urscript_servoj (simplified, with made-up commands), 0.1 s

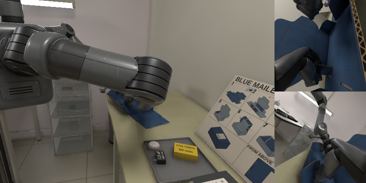R joints 65 60 -93 103 -4 23 67, 485 33 70, 4 50 -87, 6 86 50, 30, tips 18 14 108, 27 78 109, 6 44 75, -13 40 67. L joints 85 70 -125 109 -35 -36 102, 601 169 40, 62 19 -76, -58 76 -29, 0, tips 12 -37 106, 24 -49 109, 6 -45 64, -14 -43 57. Torso joints 621. Base. Camera 74 -711 407, 52 79 -32, 84 -53 4
right: servoj([1.1276, 1.0406, -1.6220, 1.8001, -0.0644, 0.4078, 1.1741])
right: rq_move(176)
right: set_thumb([0.018, 0.014, 0.108])
right: set_index([0.027, 0.078, 0.109])
right: set_middle([0.006, 0.044, 0.075])
right: set_ring([-0.013, 0.040, 0.067])
left: servoj([1.4921, 1.2227, -2.1889, 1.9037, -0.6147, -0.6270, 1.7744])
left: rq_move(255)
left: set_thumb([0.012, -0.037, 0.106])
left: set_index([0.024, -0.049, 0.109])
left: set_middle([0.006, -0.045, 0.064])
left: set_ring([-0.014, -0.043, 0.057])
set_torso([0.621])
set_base([0.000, 0.000, 0.0000])

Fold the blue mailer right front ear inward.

right: servoj([1.3665, 1.1151, -1.7968, 1.8481, -0.1349, 0.4015, 1.3674])
right: rq_move(178)
right: set_thumb([0.018, 0.015, 0.108])
right: set_middle([0.006, 0.044, 0.076])
left: servoj([1.4743, 1.2082, -2.1868, 1.8796, -0.6276, -0.6172, 1.7889])
left: set_thumb([0.021, -0.056, 0.095])
left: set_index([0.023, -0.030, 0.092])
left: set_ring([-0.013, -0.043, 0.057])
set_base([0.000, 0.000, -0.0004])
